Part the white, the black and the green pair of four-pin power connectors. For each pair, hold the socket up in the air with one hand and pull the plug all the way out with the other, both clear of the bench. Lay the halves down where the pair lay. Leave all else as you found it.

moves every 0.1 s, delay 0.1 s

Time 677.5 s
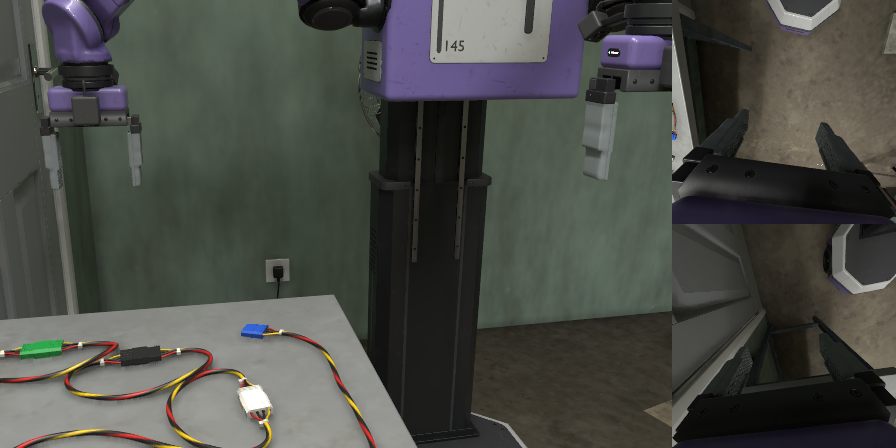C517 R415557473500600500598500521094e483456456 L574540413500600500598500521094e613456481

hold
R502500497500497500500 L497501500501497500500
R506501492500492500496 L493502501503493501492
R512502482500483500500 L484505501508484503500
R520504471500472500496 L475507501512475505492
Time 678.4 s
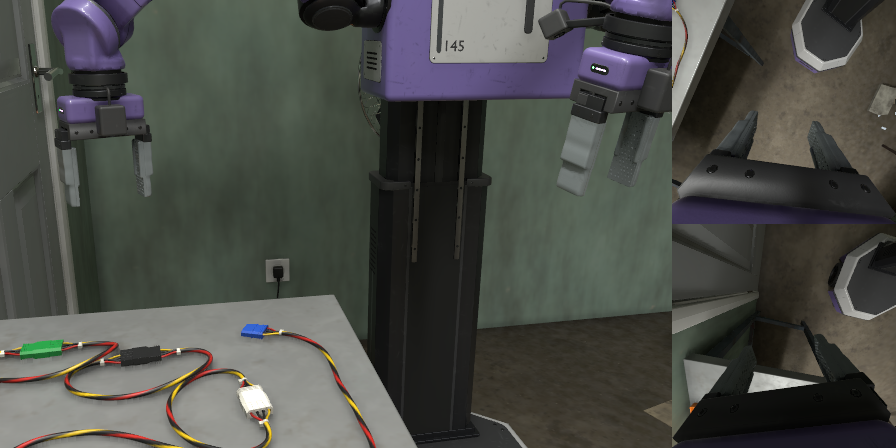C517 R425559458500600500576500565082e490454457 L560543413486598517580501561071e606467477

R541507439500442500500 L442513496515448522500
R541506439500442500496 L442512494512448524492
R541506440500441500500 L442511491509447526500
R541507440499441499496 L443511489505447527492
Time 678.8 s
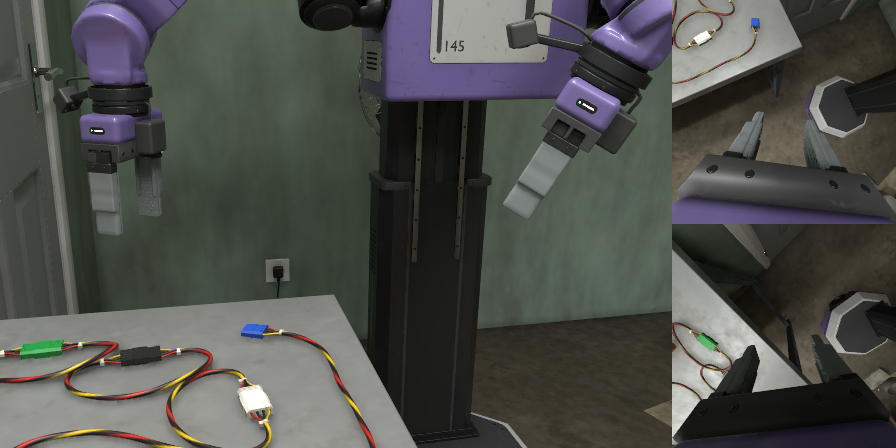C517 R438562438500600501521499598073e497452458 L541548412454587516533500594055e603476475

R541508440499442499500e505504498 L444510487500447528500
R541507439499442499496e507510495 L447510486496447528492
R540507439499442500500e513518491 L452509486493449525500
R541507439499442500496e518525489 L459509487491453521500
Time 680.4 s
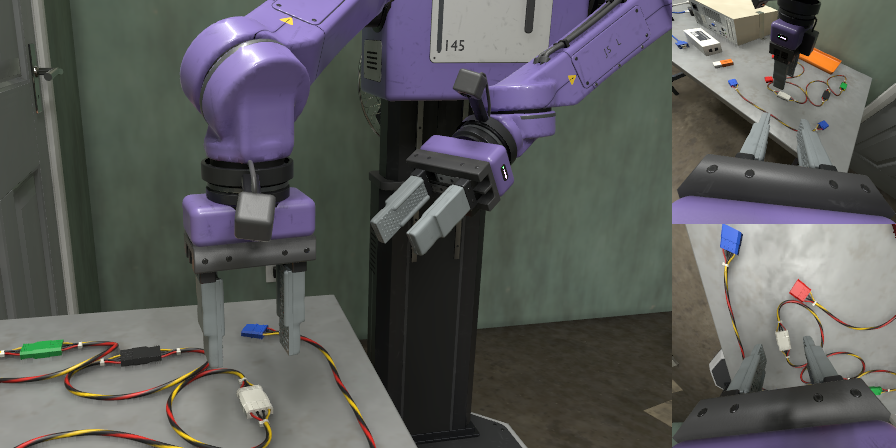C517 R480569374500600500407500464053e508485448 L512554404435550443434500575039e610484473

R500500500
hold
hold
R500504500500500500481
R501510500
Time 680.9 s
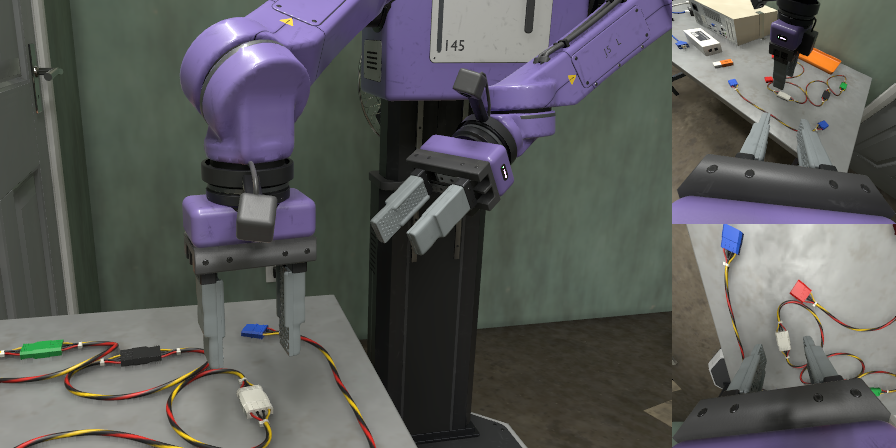C517 R480570374500600500407500463053e508486448 L512554404435550443434500575039e610484473

R502519500
R502526500
R501529500
R501528500
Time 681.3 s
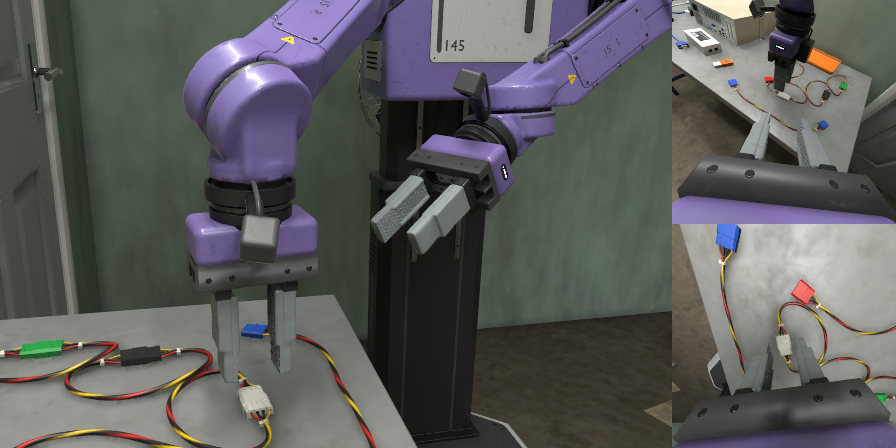C517 R481574374500600500407500463034e507489448 L512554404435550443434500575039e610484473

R501522500
R501514501
R500507500
R500503500500500500466
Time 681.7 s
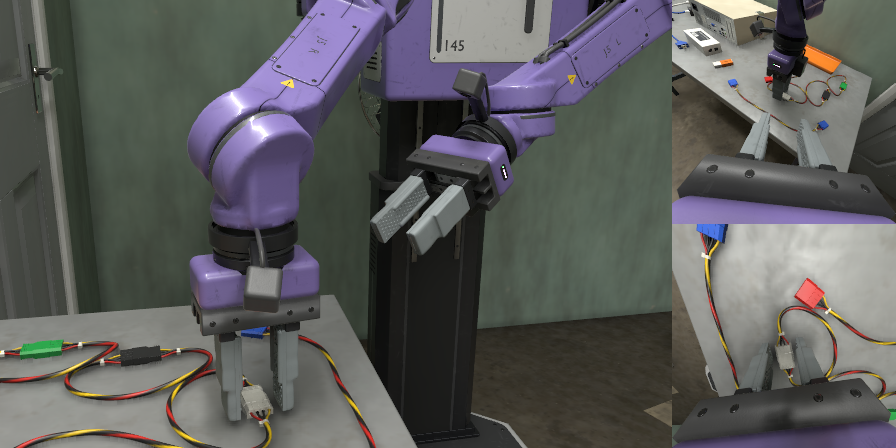C517 R481583374500600500407500463034e505495448 L512554404435550443434500575039e610484473

hold
hold
hold
hold
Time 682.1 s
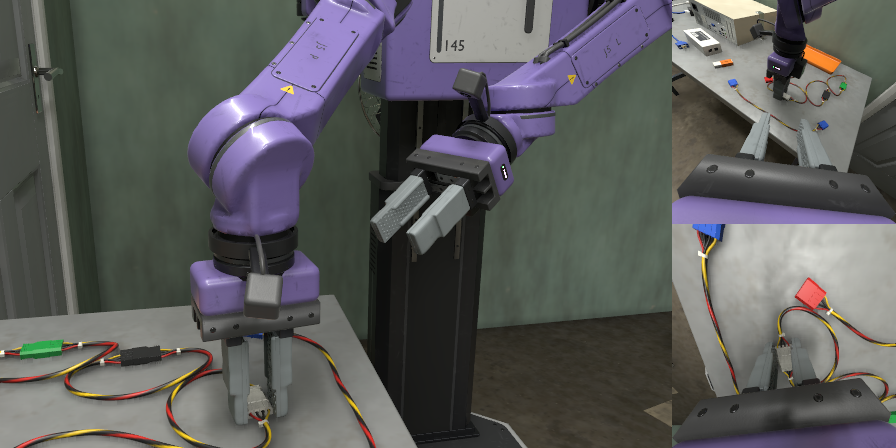C517 R481583374500600500407500463023e505495448 L512554404435550443434500575039e610484473

hold
Re495494499
R500499500
R500496501
R501491501500501500500
R503482503500505500500
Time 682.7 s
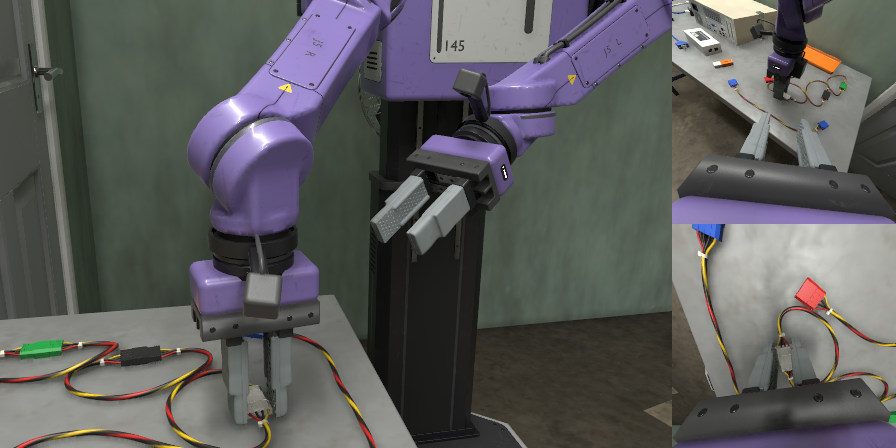C517 R481583374500600500407500463023e503494447 L512554404435550443434500575039e610484473

R505475505500509500500e517481503 L500499501
R509469509500517500500e527476507
R513468514500526500500
R518471519500537500500
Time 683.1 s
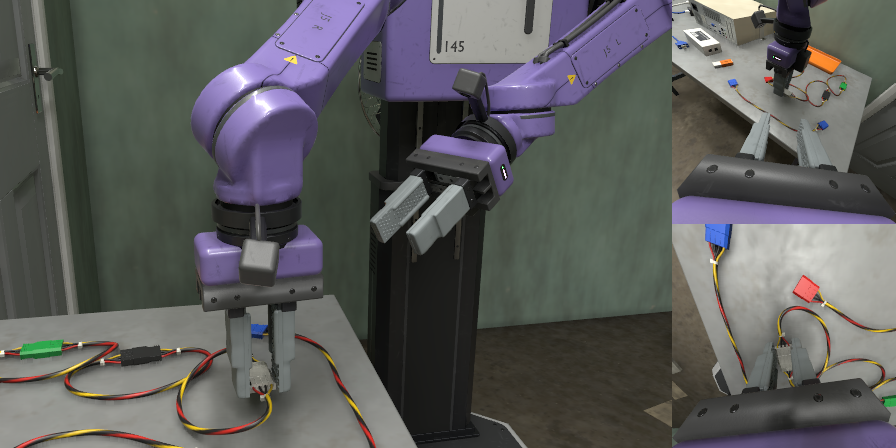C517 R482576375500600500404500471023e508488448 L511554404435550443434500575039e610484473

R522475524500546500500e538475514 L500500500
R524479527500552500500e540478518 L499502499
R526481528501555500500e538480520 L496505497
R525483527501552500500e530476520 L493508494
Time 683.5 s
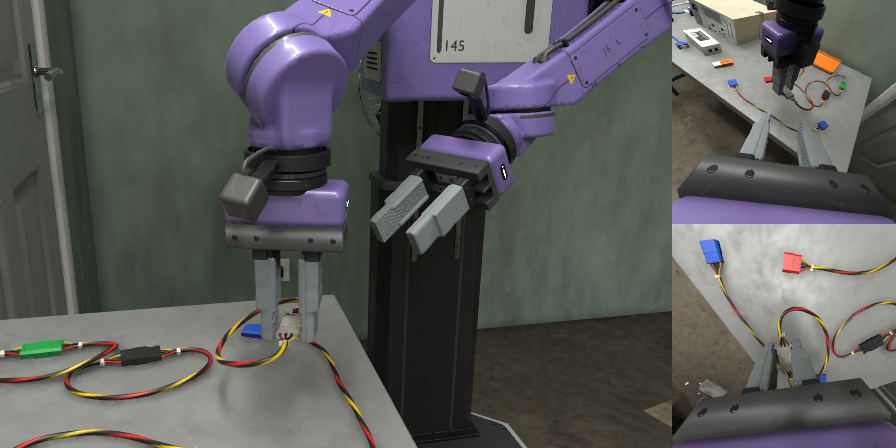C517 R488568382500600499401500517023e521479453 L511554404435550443434500575039e610484473

R522486525501547500500e521475517 L491511492
R517489520501537500500e511475513 L491511492
R512493514501527500500e505480509 L493510494
R508496508501515500500e501487505 L496506496
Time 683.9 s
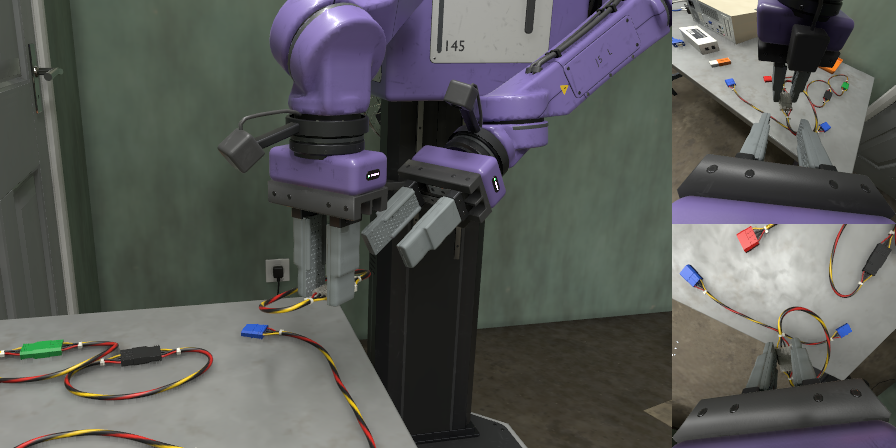C517 R496563390500600499425500566023e529472459 L509557402435550443434500575039e606488473

R504498504 L498503498
hold
R500499500500501500500
R500500500
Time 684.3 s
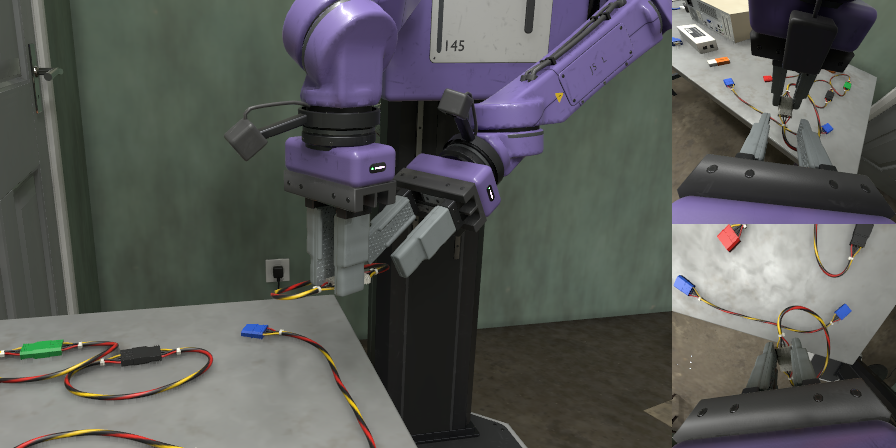C517 R498562392500600500434500575023e529468460 L508558401435550443434500575039e604489473

hold
hold
L498501499
L496503497
L493505494
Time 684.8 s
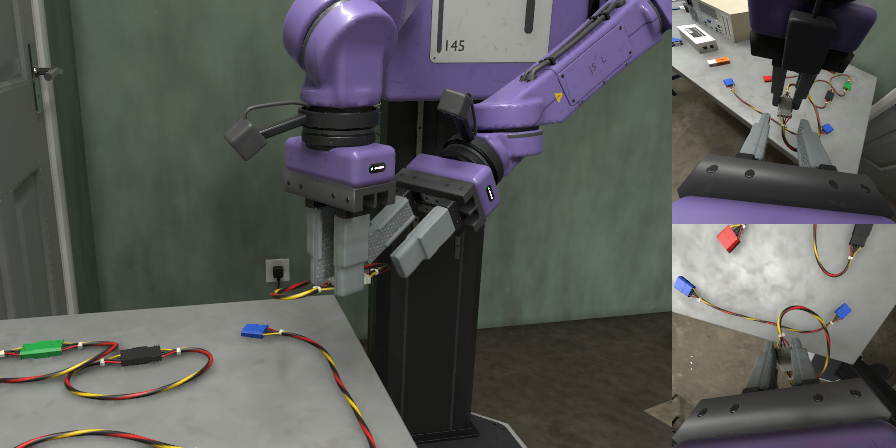C517 R498562392500600500434500575023e529469460 L507558401435550443434500575039e604489473

L490507492
L489507491
L489507492
L492505493
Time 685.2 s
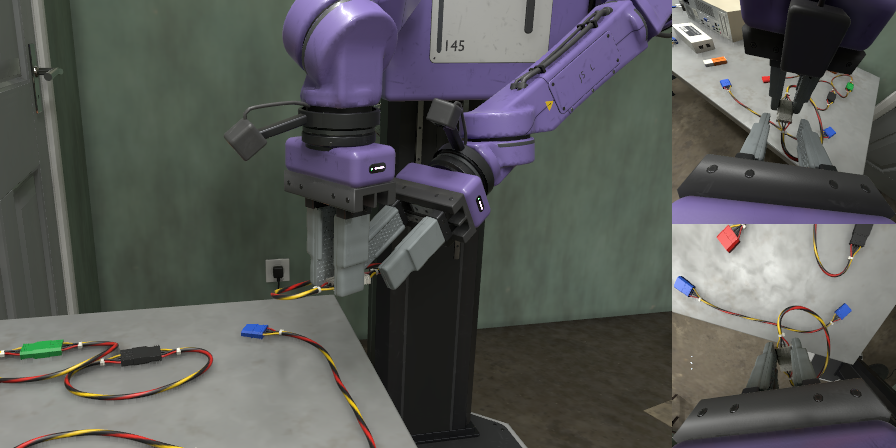C517 R498562392500600500434500575023e530469460 L504561398435550443434500575039e599492474

L494503496
hold
L499500499
hold
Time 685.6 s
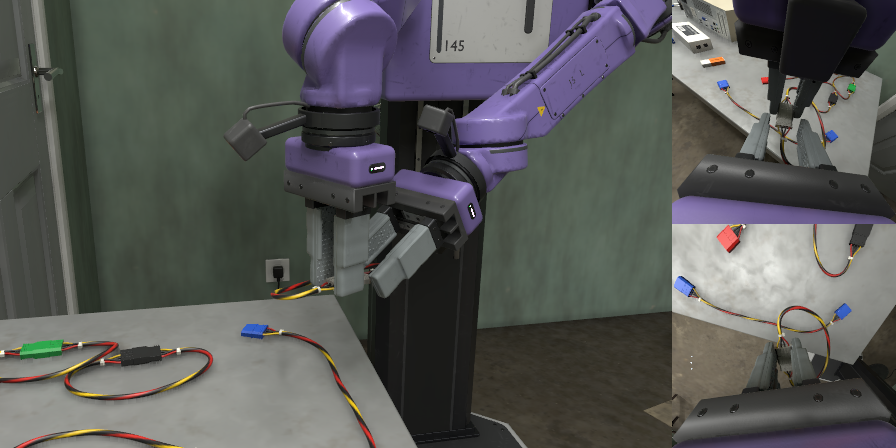C517 R498562392500600500434500575023e530469460 L502562397435550443434500575039e595494475

hold
hold
L500500500500500500461
hold
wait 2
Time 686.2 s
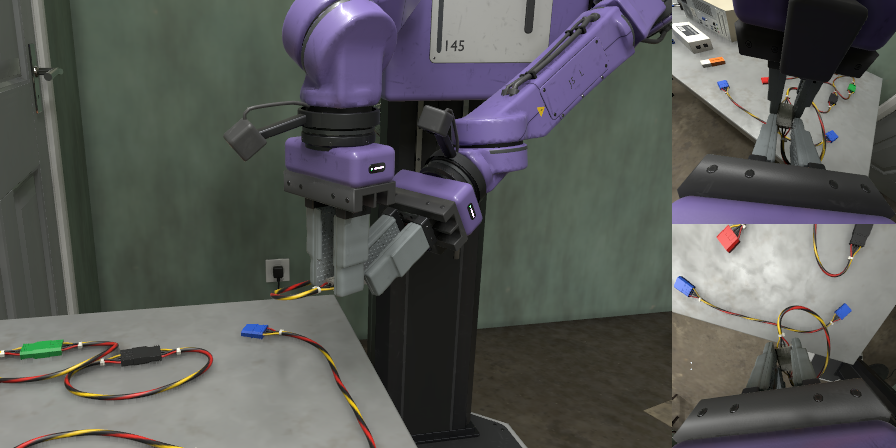C517 R498562392500600500434500575023e529469460 L502562397435550443434500575022e595494475

L501500501500498500500
L502500503500494500500
L503500504500492500500
R500499500
L503500503500501500500
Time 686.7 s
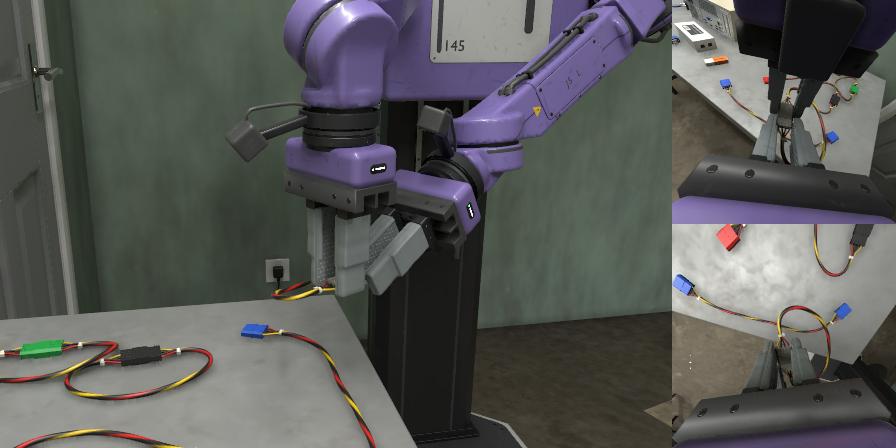C517 R498562392500600501434499575023e530469460 L503562397437550440431500572022e595494475

L503500502500511500500
L504500502500515500500
hold
L502500502500502500500
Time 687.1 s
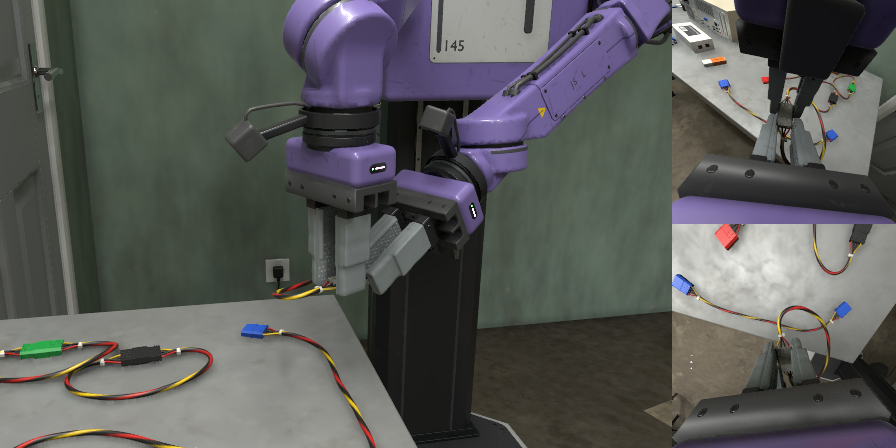C517 R498562393500600501434500576023e530468460 L503562397434550444436500577022e597495475

L501500503500490500500
L501500504500486499500
hold
L503500503501499499500
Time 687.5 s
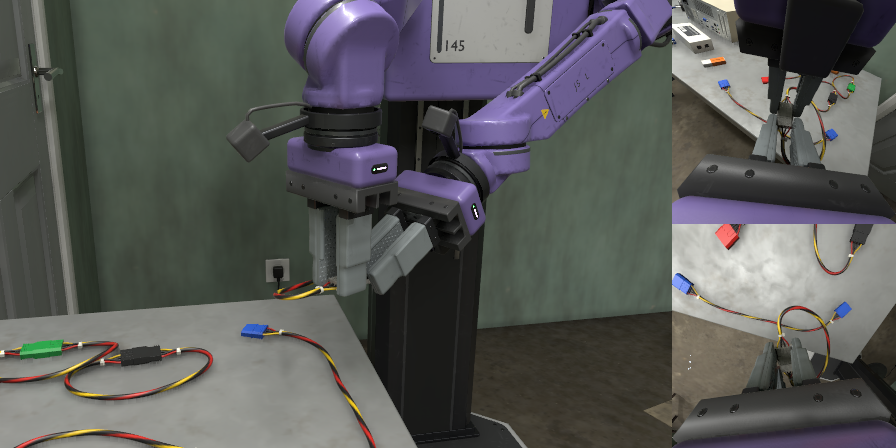C517 R498562393500600501434499575023e530469460 L503562398436549441433500574022e597494475

L503500502501510500500
L503500501501514500500
L503500502500512500500
L502500502500502500500
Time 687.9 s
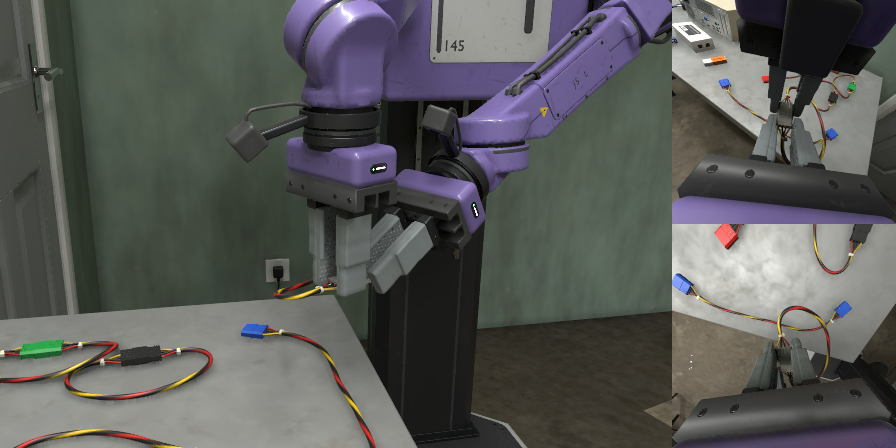C517 R498562393500600501434500575023e530468460 L504562398434550444436500577022e598494475

L501500504500490500500
L501500504500486500500e493489501
Le494490501
L503500503500497500500
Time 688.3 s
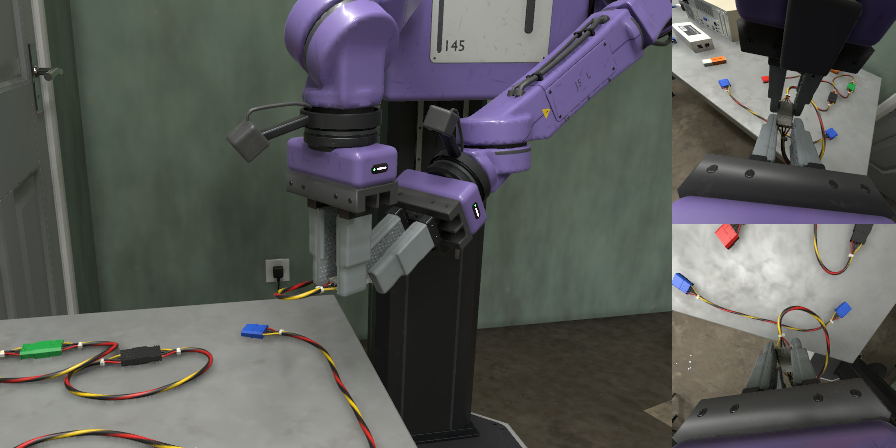C517 R498562393500600501434499575023e530468460 L504562398436550441432500574022e598494475

L504500502501504500500
L505500503501506499500
L505500504
L504500505500503500500
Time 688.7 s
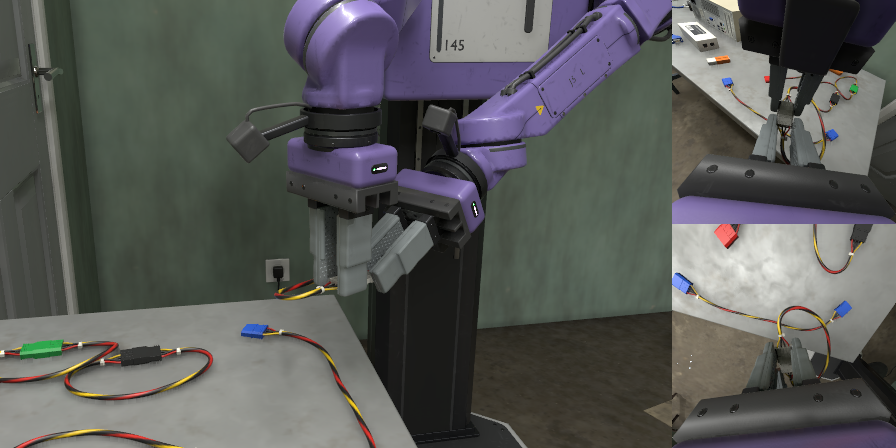C517 R498562393501600501434499575023e530468460 L504562398436550441432500574022e598493475

L504500504500502500500
L503500504
hold
hold
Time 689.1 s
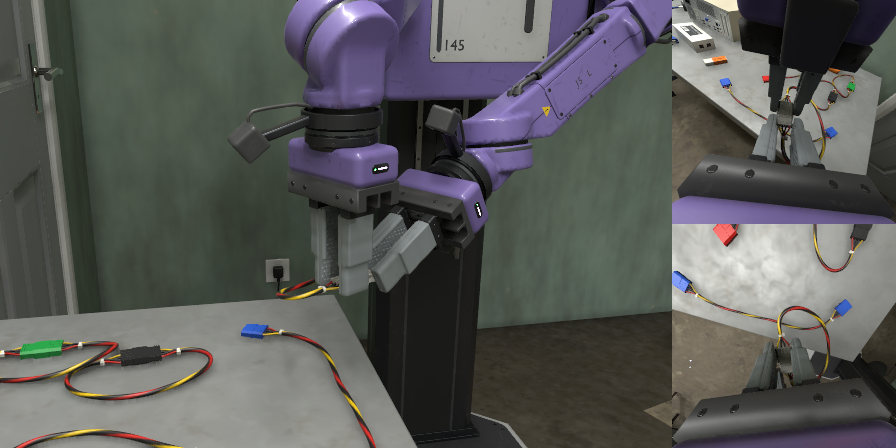C517 R499562393501600502434499575023e530468460 L505562398435549443434500575022e599494474

L502500503501505499500
L502500502501508499500
L502500502500508499500
L502501502500504500500
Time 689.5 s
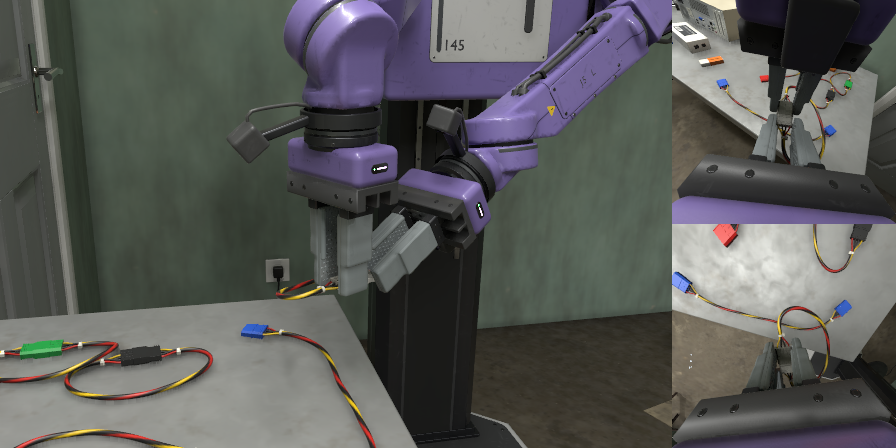C517 R498562393501600501434500575023e529468460 L504562398432550446438500578022e599494474

L502501503500494500500
L501500503501486500500
L502500504501486499500
L502500503501493499500
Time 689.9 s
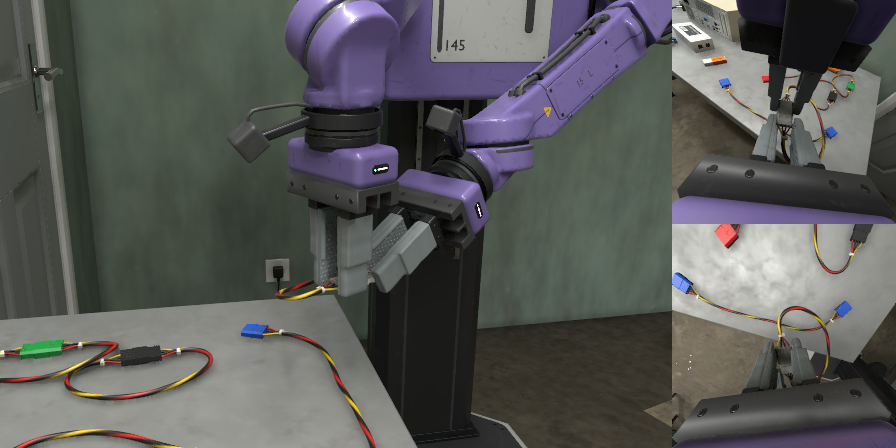C517 R498562393500600501434499575023e530468460 L504562398436549441432500574022e599494474

L503500502500505500500
L503500500500514500500
L503501500500514500500
L502500501
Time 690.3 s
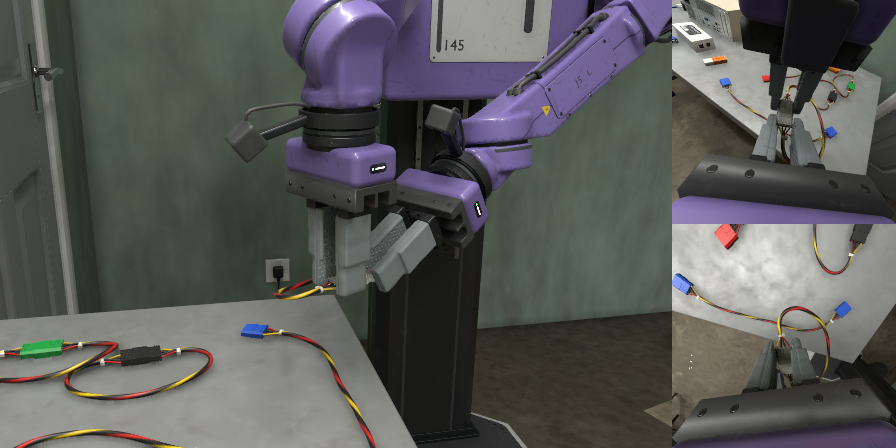C517 R498562393501600501434500575023e529468460 L505562398433550444436500577022e599494474

L502500503500499500500
L502500504501494500500
L502500504501493500500
hold
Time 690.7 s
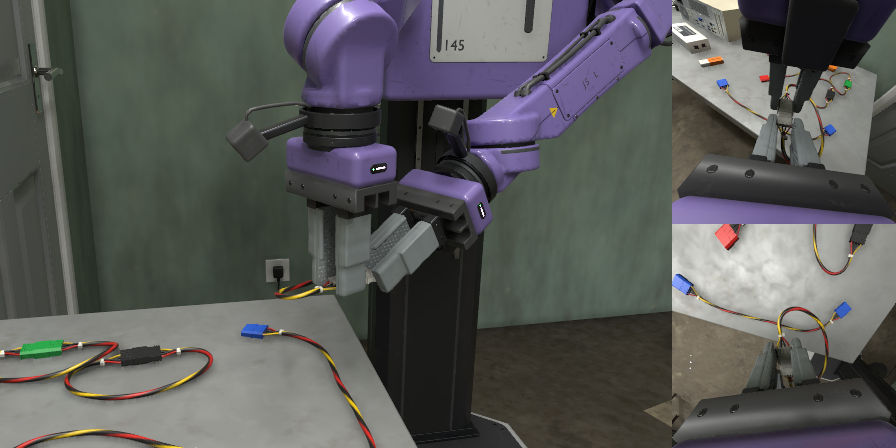C517 R498562392500600501434499575023e530468460 L505562399433550444436500577022e600494474

hold
hold
hold
R498500498
R495501496e491498496
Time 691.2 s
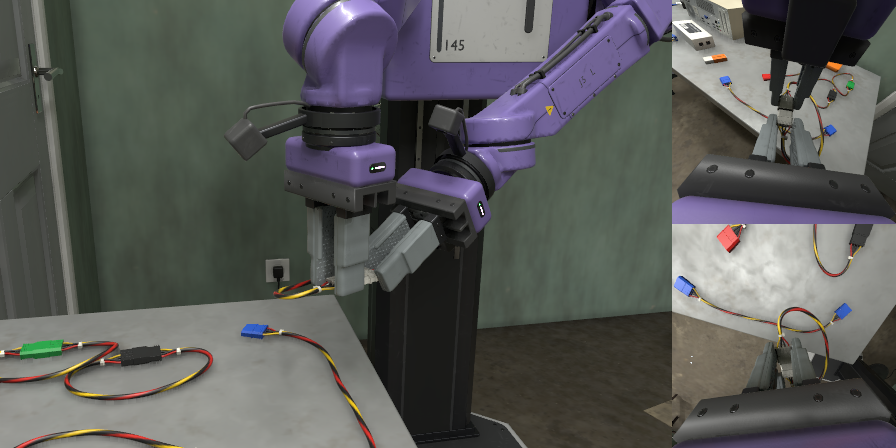C517 R498562392500600500434500575023e530468460 L505562399435550443434500575022e600493474

R491502493500503500500e485498493
R487504490500507500500
R483505489500516500500 L500502500
R481508490499525500500 L499503500
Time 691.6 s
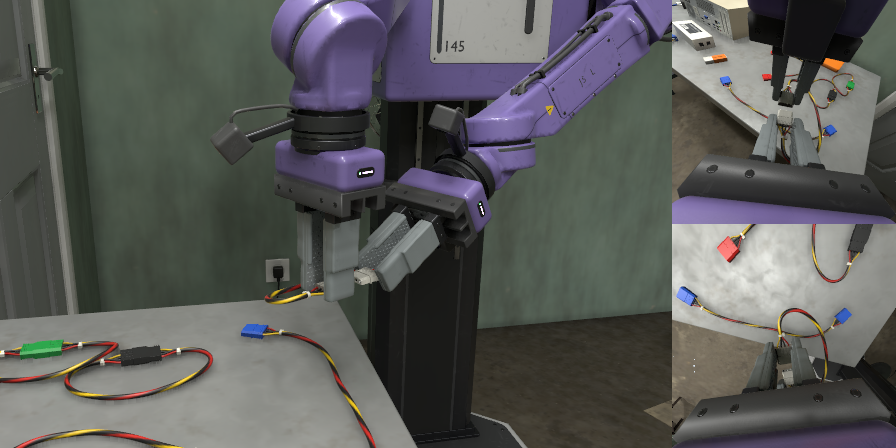C517 R495562390500600500438499578023e526468458 L505562399435550443434500575022e600493474

R481510492499535500500 L499507499
R481511494499542500500 L499510499
R482512496500546500500 L499514498
R482513496500548500500 L498516499
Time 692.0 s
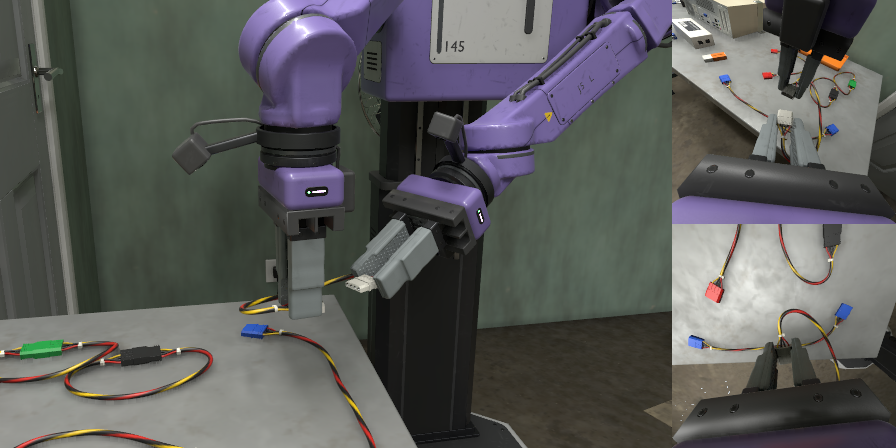C517 R489565387500600500472500596023e523473455 L505564399435550443434500575022e600495474

R482513496500549500500 L498517498
R482513496500549500500 L498517498
R482512497499549500500 L498516498
R483513497500549500500 L498514498
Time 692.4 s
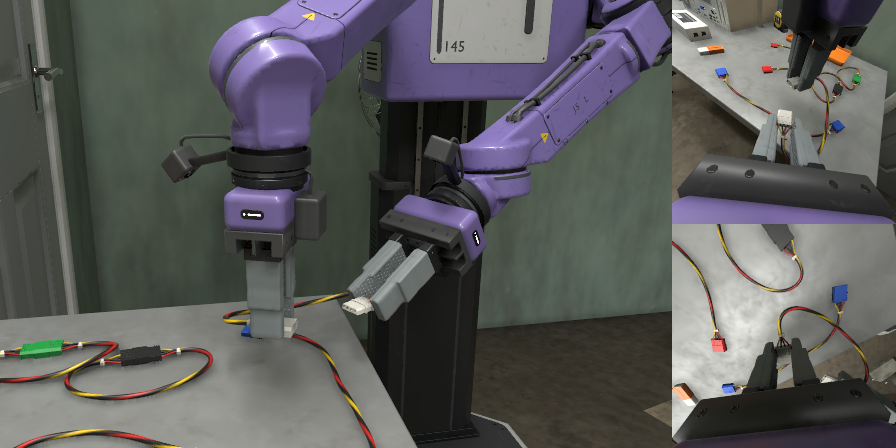C517 R483570386500600500526500597023e521480453 L504570398435550443434500575022e598500475

R483513497500547500500 L499511499
R484515497500545500500e488517494 L499508499
R486517498499538500500
R489520498499530500500
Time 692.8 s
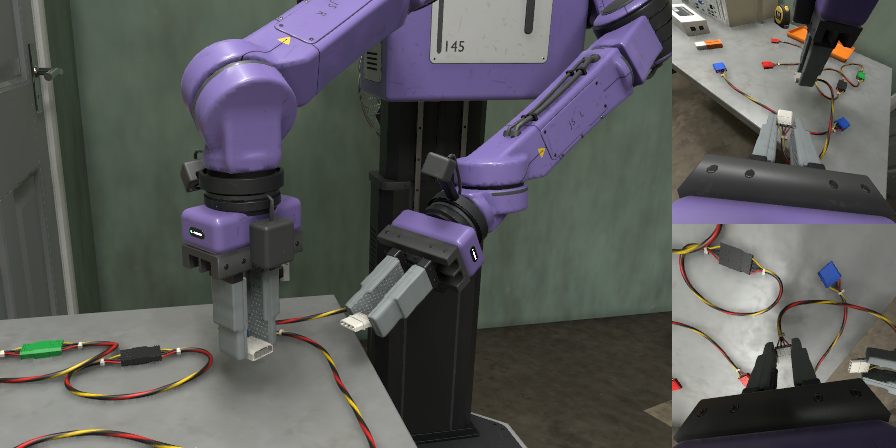C517 R477574385500600500571499570023e518487451 L504573398435550443434500575022e596505476

R493521499500520500500
R496520499500511500500
R499516500
R499511500
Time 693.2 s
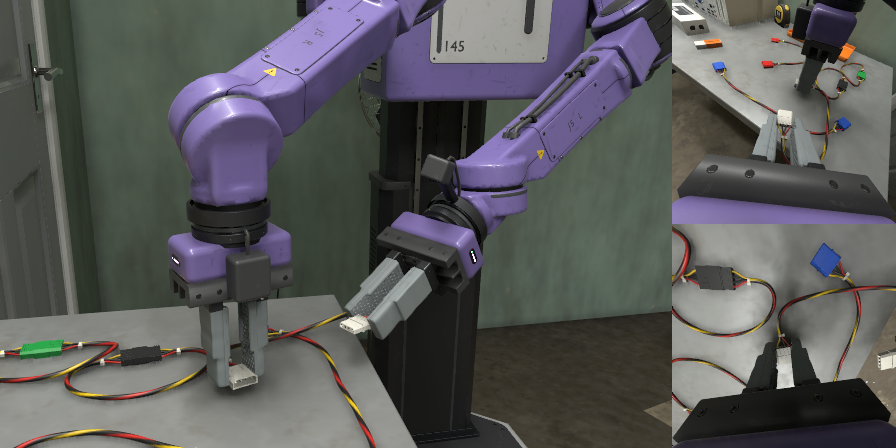C517 R475581384500600500585500553023e515492450 L504573398435550443434500575022e596505477

hold
R500502500500500501510
R500500501500500501509
hold
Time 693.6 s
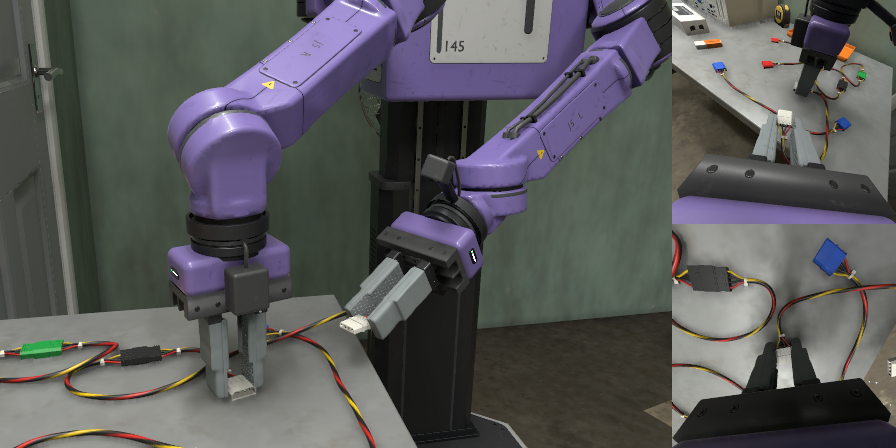C517 R475583384500600500585500552033e514493450 L504573398435550443434500575022e596505477

R500500500500500500500
hold
R500500500
hold
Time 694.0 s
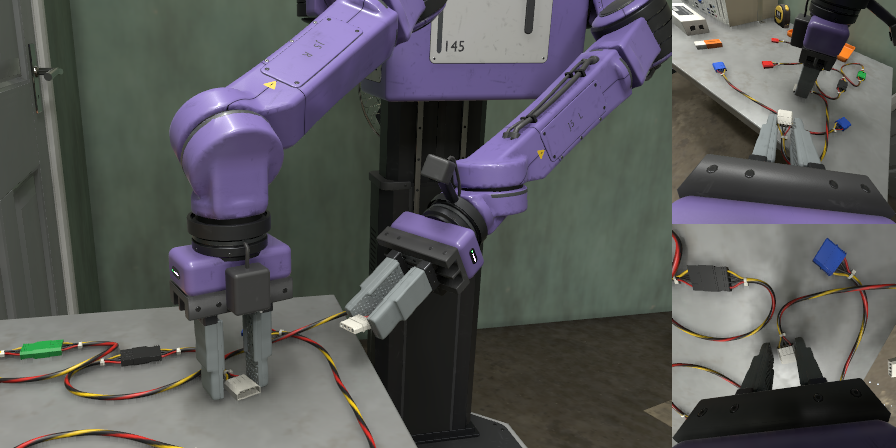C517 R475583384500600500585500552032e515494450 L504573398435550443434500575022e596505477

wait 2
R501495500500499500500
R502491501500497500500
R504484501500491500500
R507480502500483500504
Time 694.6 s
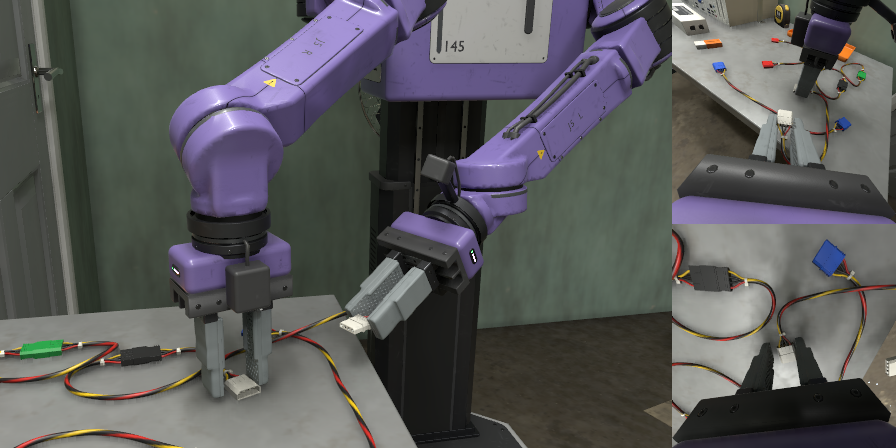C517 R475582384500600500585500553032e515493450 L504573398435550443434500575022e596505477

R511480503500472500500
R515482504500463500500
R517487504500455500500
R519490504500450500500
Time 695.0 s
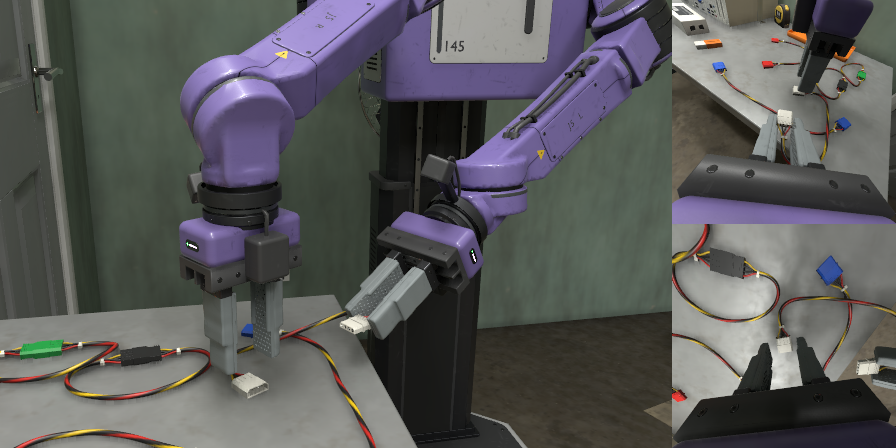C517 R478576385500600500569500573036e518487451 L504573398435550443434500575022e596505477

R520492504501446500500
R520494505501445500500
R521494504500445500500
R521494505500446500500e505481505
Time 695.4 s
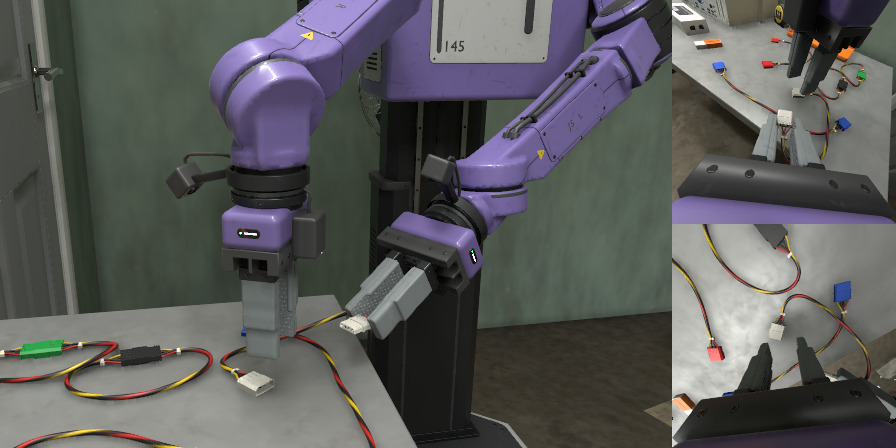C517 R484573386500600500517500598036e521482452 L504573398435550443434500575022e596505477

R521495505500447500500
R521496506500451500500
R521499509500459500500
R521502511500469500500
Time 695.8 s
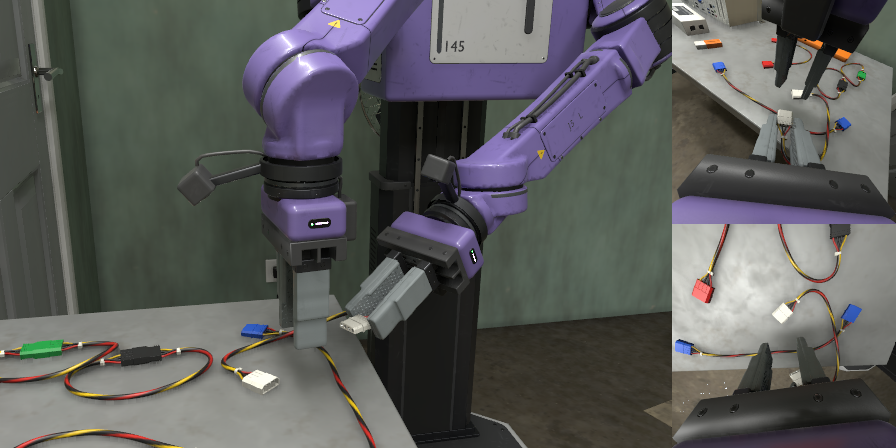C517 R491572388500600500459500591036e523476454 L504573398435550443434500575022e596505477

R519505513500480500500
R516505512e507491506
R512505510e503491504
R508503507e499491502
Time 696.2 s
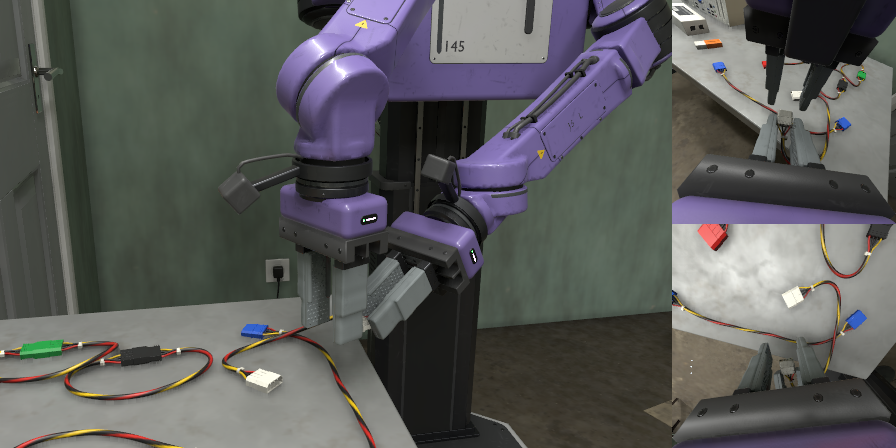C517 R497573392500600500435500576036e526473457 L504573398435550443434500575022e596505477

hold
R502501502501500500464
hold
hold
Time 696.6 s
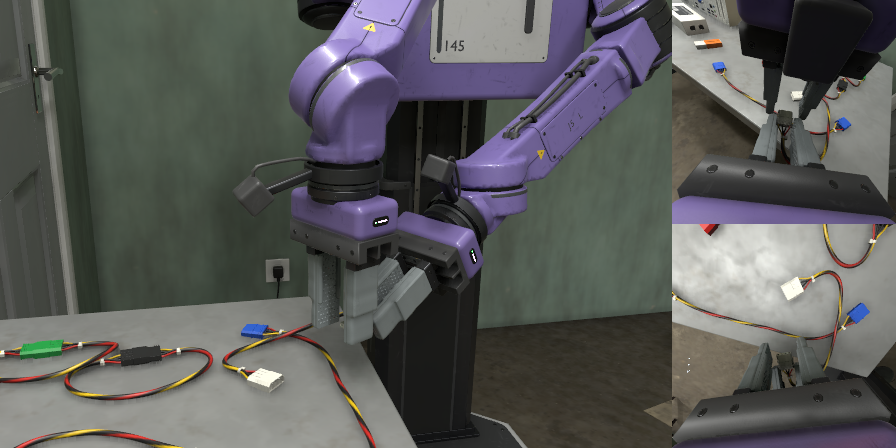C517 R499573393500600500434500575025e526471457 L504573398435550443434500575022e596505477

hold
hold
hold
L500500500499500500512
hold
